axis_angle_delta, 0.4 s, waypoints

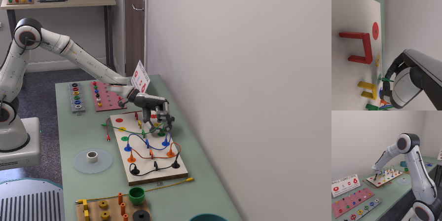R 709 -227 42, 13 -81 -58, 99 12 5, 0, tips 24 51 154, 26 78 157, 9 64 89, -14 61 79, -31 59 73. Base. Camera 301 -1518 1002, 26 81 -53, 96 -28 4

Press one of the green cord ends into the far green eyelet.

position: -0.3 0.4 -0.2; rotation: -0.76 -0.25 0.60 0.1; thumb: 0.2 1.3 -0.6; index: 0.2 -1.4 -0.7; middle: 0.0 0.0 0.0; ring: 0.0 0.0 -0.1; little: 0.1 0.0 0.0
base: 0.0 0.0 0.0
